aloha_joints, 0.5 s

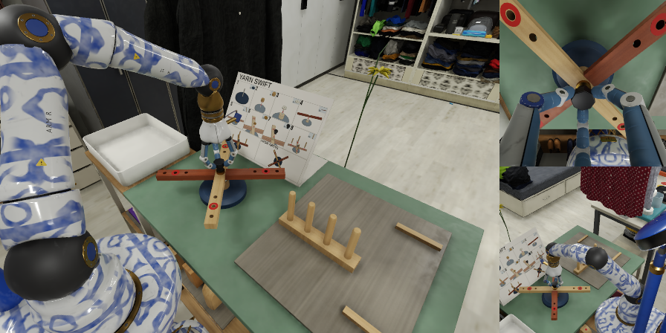R joints -58 36 -55 103 34 60 110, 488 137 948, -1 0 -100, -49 -87 0, 29, tips 0 -22 146, 19 12 146, -20 12 146. Torso joints 517. Base. Camera 127 -372 1419, 54 56 -63, 70 -72 -4
[-1.019, 0.621, -0.961, 1.802, 0.592, 1.042, 1.915, 0.20, 0.000, -0.022, 0.146, 0.019, 0.012, 0.146, -0.020, 0.012, 0.146, 0.517, 0.000, 0.000, 0.000]

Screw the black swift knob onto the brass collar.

[-1.144, 0.769, -1.189, 1.801, 0.781, 1.145, 2.849, 0.10, 0.000, -0.008, 0.139, -0.001, 0.002, 0.135, -0.001, 0.001, 0.136, 0.517, 0.000, 0.000, 0.000]
